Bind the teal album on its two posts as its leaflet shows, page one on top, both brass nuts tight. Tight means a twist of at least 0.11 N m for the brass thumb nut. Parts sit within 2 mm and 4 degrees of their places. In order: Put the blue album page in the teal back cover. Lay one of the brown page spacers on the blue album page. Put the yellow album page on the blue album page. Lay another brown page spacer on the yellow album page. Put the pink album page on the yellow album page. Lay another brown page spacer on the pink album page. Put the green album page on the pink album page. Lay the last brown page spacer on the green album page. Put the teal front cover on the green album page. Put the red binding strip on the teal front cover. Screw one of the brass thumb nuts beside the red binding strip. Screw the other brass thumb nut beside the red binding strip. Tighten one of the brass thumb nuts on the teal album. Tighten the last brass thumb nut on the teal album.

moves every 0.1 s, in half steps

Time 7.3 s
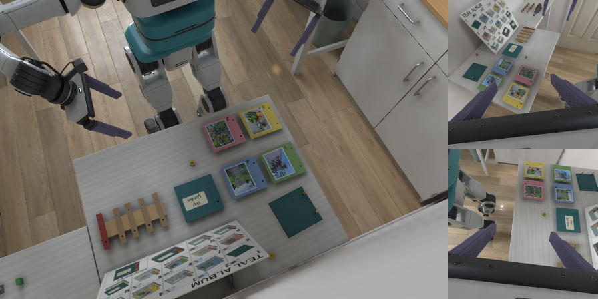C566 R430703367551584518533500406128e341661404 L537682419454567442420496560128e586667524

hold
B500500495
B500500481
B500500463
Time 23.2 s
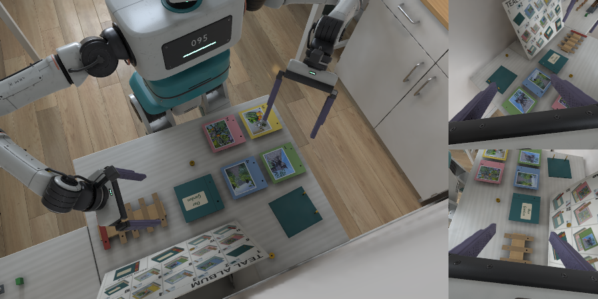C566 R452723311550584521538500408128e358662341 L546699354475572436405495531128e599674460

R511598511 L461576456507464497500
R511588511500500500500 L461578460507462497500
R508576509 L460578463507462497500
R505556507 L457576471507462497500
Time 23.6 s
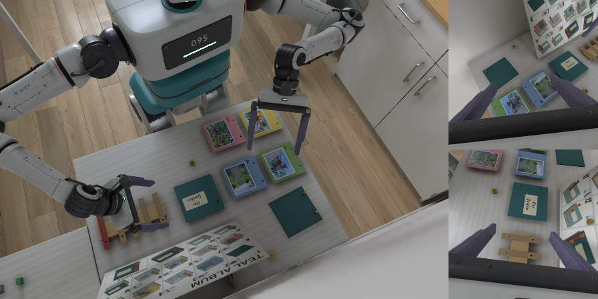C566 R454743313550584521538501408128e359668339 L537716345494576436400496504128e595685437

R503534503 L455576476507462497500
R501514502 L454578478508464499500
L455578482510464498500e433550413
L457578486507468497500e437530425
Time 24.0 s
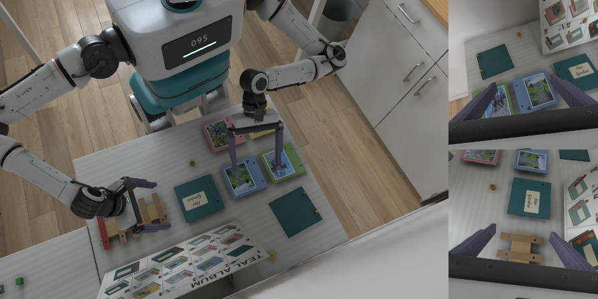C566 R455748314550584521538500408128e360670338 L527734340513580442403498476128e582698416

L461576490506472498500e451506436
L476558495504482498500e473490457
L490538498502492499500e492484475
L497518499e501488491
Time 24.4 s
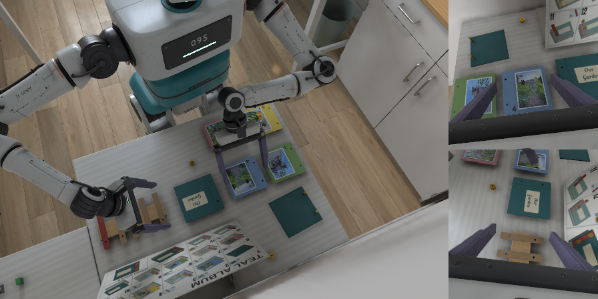C566 R455747314550584521538500408128e360670338 L522746339522581447408500462128e575697405

hold
L500500500
hold
hold
hold
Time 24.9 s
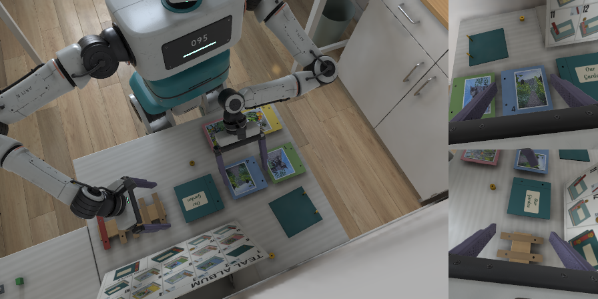C566 R455747314550584521538500408128e360670338 L522747338522582447408500462128e575696405

L500504500
L500510500
L500518500
L500522500
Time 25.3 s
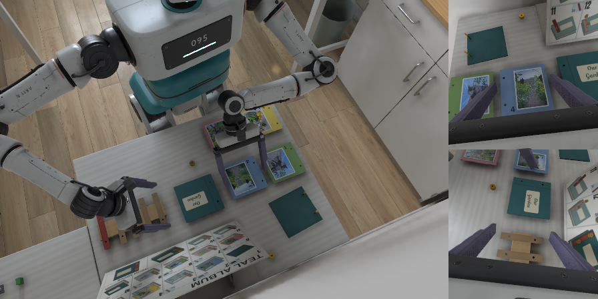C566 R455747314550584521538500408128e360670338 L522750338522582447408500462128e575697406

L500522500
L500518500
L500514500
L500510500
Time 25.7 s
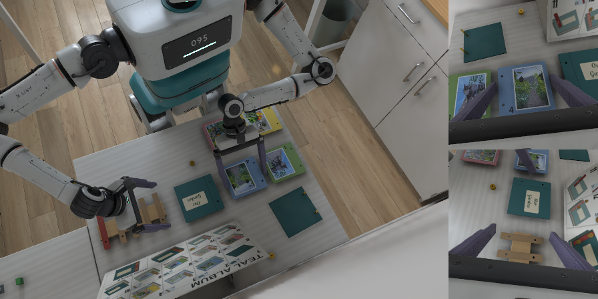C566 R455747314550584521538500408128e360670338 L522754338522582447408500462128e575699407

hold
L500502500
L500500500500500500488
hold
hold
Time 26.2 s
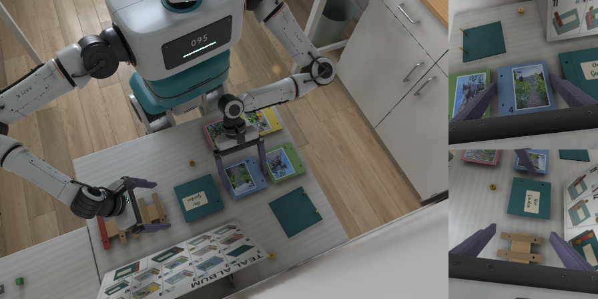C566 R455747314550584521538500408128e360670338 L522754338522582447408500462128e574699407

hold
hold
hold
L500498500
L500486500500500500490
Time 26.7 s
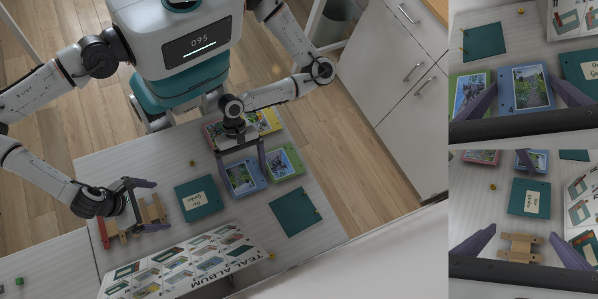C566 R455747314550584521538500408128e360670338 L522754338522582447408500462124e575699407

L503472497
L523458482500498500500
L546452465500496500500
L567466448501494502500
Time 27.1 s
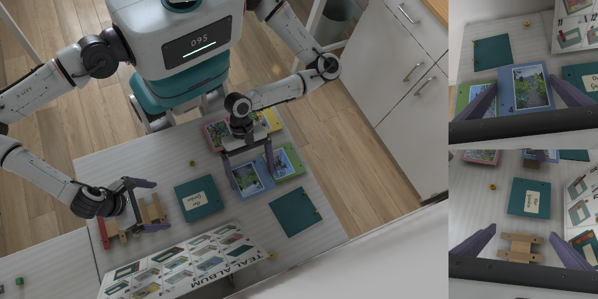C566 R455747314550584521538500408128e360670338 L527746335523582447408500460124e577695406

L581486435500494500500
L588496430500494500500
L586498431498494501500e515476504
L582500437497494499500
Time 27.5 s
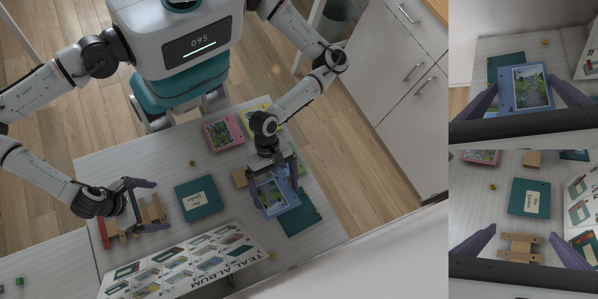C566 R455747314550584521538500408128e360670338 L547744318525582449410500455124e581690408

L573504443497494499500
L551510461
L526514480500498500500
L510512493
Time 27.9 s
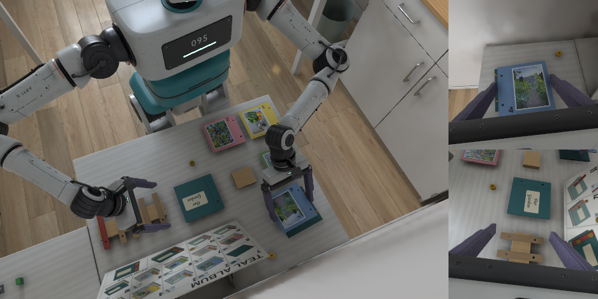C566 R455747314550584521538500408128e360670338 L557746311527582449412500453124e581688407

hold
hold
L498500501
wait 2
R502508499 L504502500
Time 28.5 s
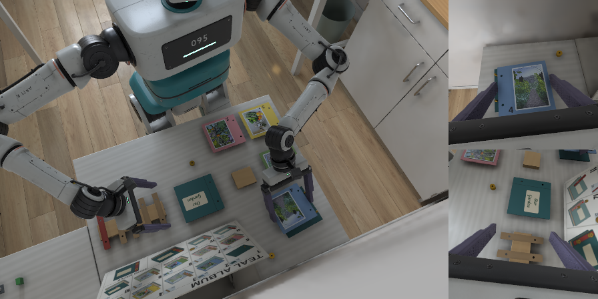C566 R455747314550584521538500408128e360670338 L557746311527582449412500453124e581689407

R501518497 L511504500
R499524498 L522506500
R500524500 L528506499
R500520500 L523506499
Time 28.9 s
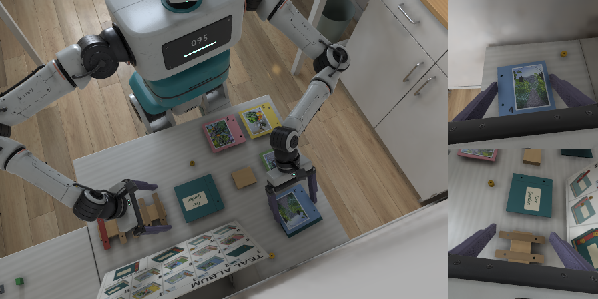C566 R455752313550584521538500408128e361672338 L561748311527582449412500453124e582689409

R500516500 L515506500
L507506501
L503506501
R500500500 L500510500
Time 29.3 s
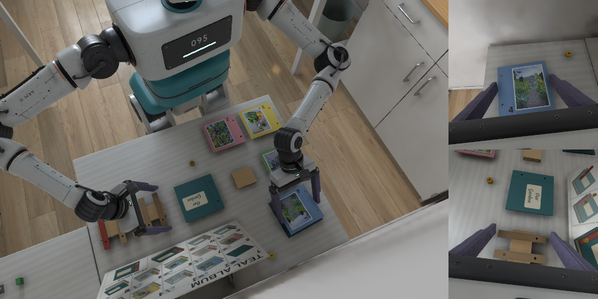C566 R455754313550584521538500408128e361673338 L563749311527582449412500453124e583689410

L499512498
L499514498
L500516500
hold
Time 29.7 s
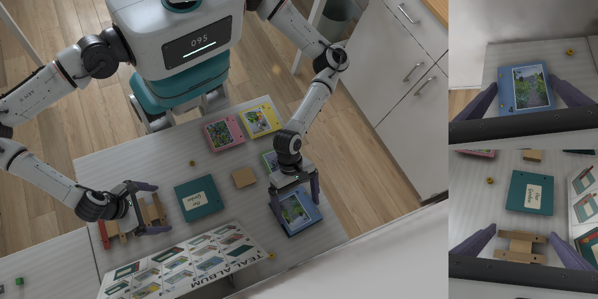C566 R455754313550584521538500408128e361673338 L563752311527582450412500453124e582691410

L500504500
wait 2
L500502500
L501500502498500501500
L503500501496500500500
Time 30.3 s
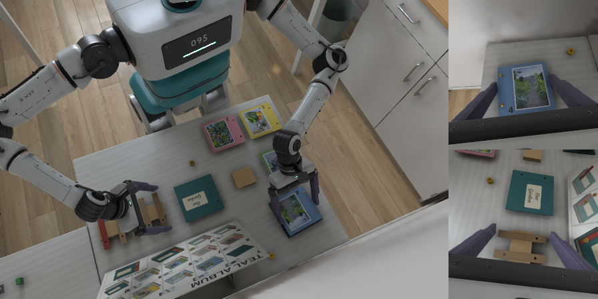C566 R455754313550584521538500408128e361673338 L563752311527582449412500453124e582691410

hold
L500500500497500499500
L500502500
L500502500
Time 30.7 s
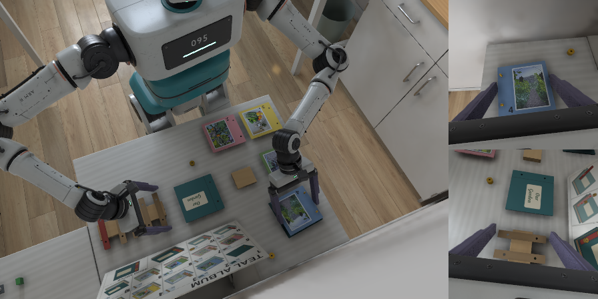C566 R455754313550584521538500408128e361673338 L563753311527581448412500453124e582691411

hold
hold
L500510500
R500500500500500500478 L498518501
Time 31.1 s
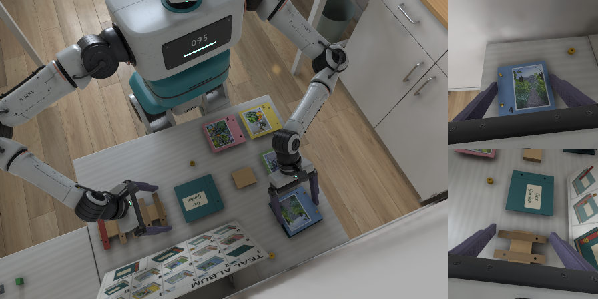C566 R455754313550584521538500408128e361673338 L563754311528581448412500453124e582692411

L493514503
L486504504
L483502505
L481500506
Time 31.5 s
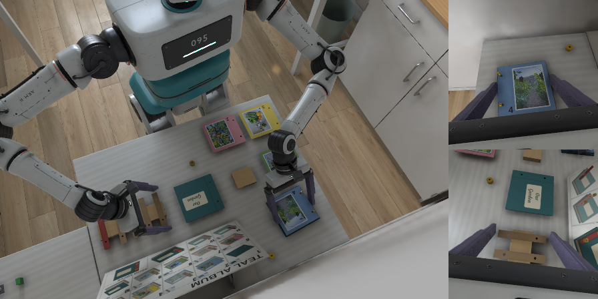C566 R455754313550584521538500408128e361673338 L561755312528581448412500453124e581693411

L483500507
L485500506500500500510
hold
hold
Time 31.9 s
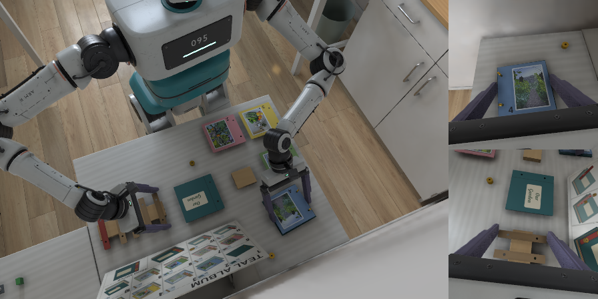C566 R455754313550584521538500408115e361673338 L558755313528581448412500453128e581694410

hold
R500498500 L500498500
R500488500 L500486500
R505474502 L499472503500502500500
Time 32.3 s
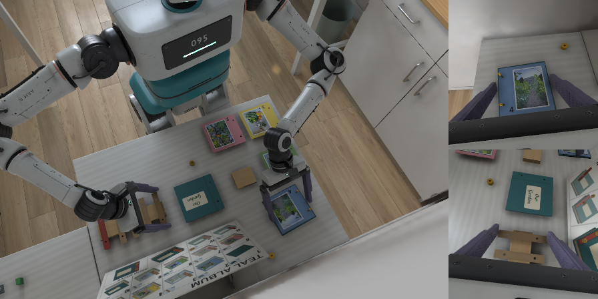C566 R455753313550584521538500408115e361673338 L558754313528581448412500453128e581693410

R525460509500498500500 L497454514500510500500
R551454517 L497446529502518499500e534464529
R577466528500498500500 L494458548502526499500
R595484533500496500500 L491478560503534501500
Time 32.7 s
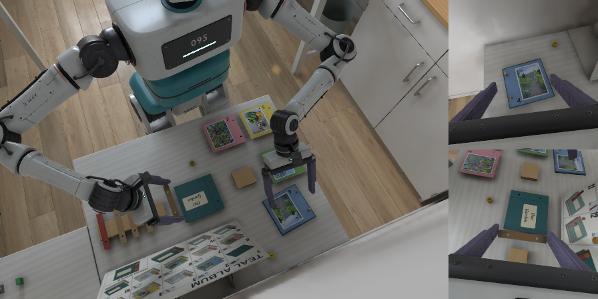C566 R468744318550584522540500408115e365677335 L557744321519581444405501468128e587687417

R604496534 L491492565503538501500
R605498531499498498500 L491498565502538499500
R605498527499498498500 L490502567502538499500
R603500523499498498500 L490502567503538501500
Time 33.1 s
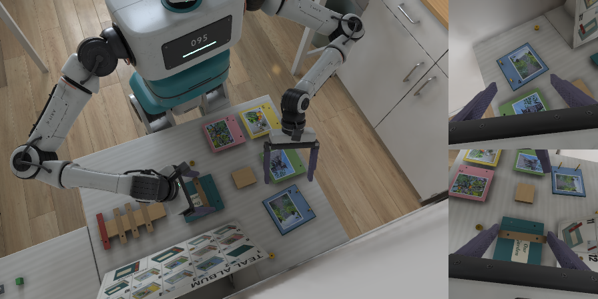C566 R491744324550584523542500409115e382693326 L555743335503581442400502497128e595684434

R606500518499498498500e601538468 L490502567503538501500
R607500511500498500500 L490502567502538499500
R607498506500498500500 L491500567502538499500
R607498502497498499500 L491500567504536500500
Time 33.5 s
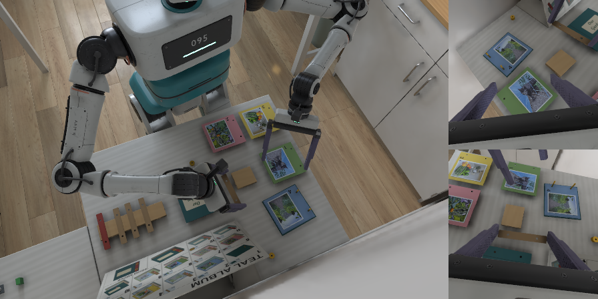C566 R511744327549584525543501410115e405701320 L553743348489582444402502522128e598679450

R607498496497498499500 L490500567504536500500
R607500491499498498500 L490502567502538499500
R607500487499498498500 L490502569502538499500
R606500483 L491502571503538501500
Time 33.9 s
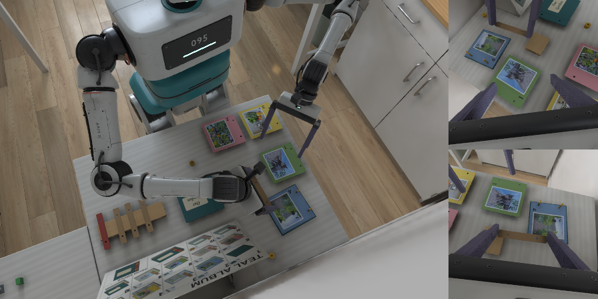C566 R538744325548584526546501411115e430701319 L550743366473583452414502551128e598674464

R605498481497498499500 L491500571502538499500
R605500481 L491500571502538499500
R599502482 L491502571502540499500
R586504483498500496500 L493502570502540499500
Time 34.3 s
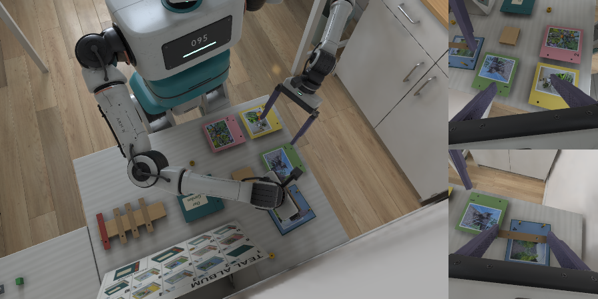C566 R560744322547584526547501412115e454695323 L549743381461584462432502574128e596670476

R559510486 L493504570502538499500
R531514491 L493506570504538500500
R510512493 L493512566504536500500
L496520556502530499500
